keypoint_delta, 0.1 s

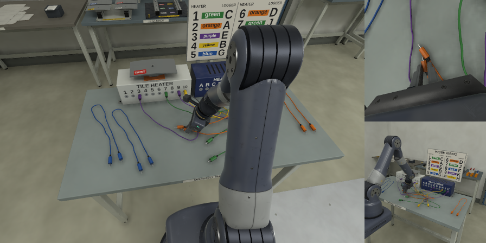R 36 631 482, -40 91 8, 22 1 98, 14. Base. Head -9 50. Camera 648, 1 77 64, 100 -1 0

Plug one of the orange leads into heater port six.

R500500500503500514497500487 B500500500
